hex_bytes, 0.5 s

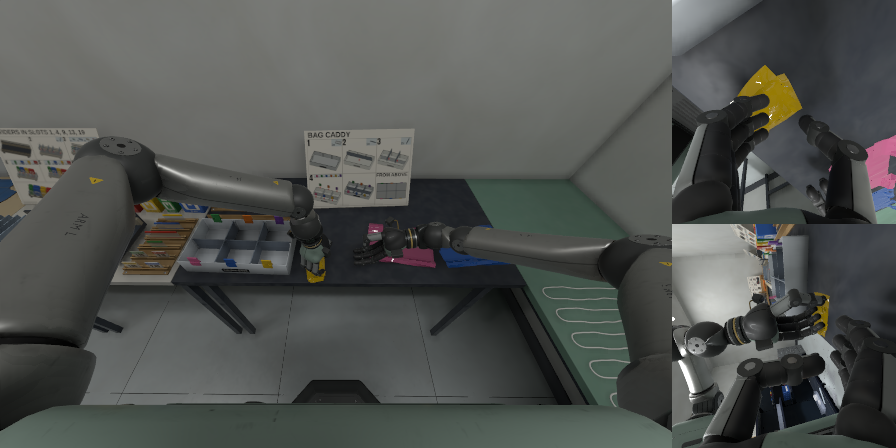R 59 557 399, -98 21 0, 21 98 0, 20, tips 0 27 111, 23 65 147, 0 65 147, -23 65 147. L -51 647 400, 11 98 16, 56 -19 81, 34, tips 0 27 145, 23 -25 147, 0 -25 147, -23 -26 147. Base. Head 0 49. Camera 1431, 0 75 66, 100 0 0

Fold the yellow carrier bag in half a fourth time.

800800800800800800D688008008008008008008008008008008008007D57D07F48057AF98AB25800800800800800800800800800800800800800800800800800
